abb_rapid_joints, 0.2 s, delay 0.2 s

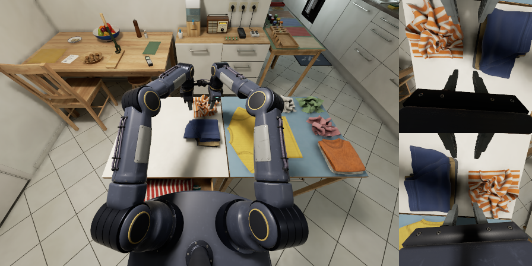R joints -5 72 18 38 -29 77 -78, 664 -67 947, -2 14 -99, 99 14 0, 36. L joints -11 71 8 39 -24 75 -69, 659 51 946, 0 -7 -100, -100 0 0, 34. Torso joints 570. Base. Head 0 56. Camera 46 0 1571, 55 0 -83, 0 -100 0
T_ROB_R: MoveAbsJ [-5.2,71.7,17.9,37.8,-29.4,76.7,-78.2], vmax, fine, tool0;
T_ROB_R: g_MoveTo 35.7;
T_ROB_L: MoveAbsJ [-11.2,71.4,7.5,39.0,-23.6,75.1,-68.6], vmax, fine, tool0;
T_ROB_L: g_MoveTo 34.2;
Set_torso [569.9];
Set_base [0.0,0.0,0.0];
Set_head [-0.1,56.1];

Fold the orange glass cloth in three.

Set_base [8.0,-13.8,0.0];
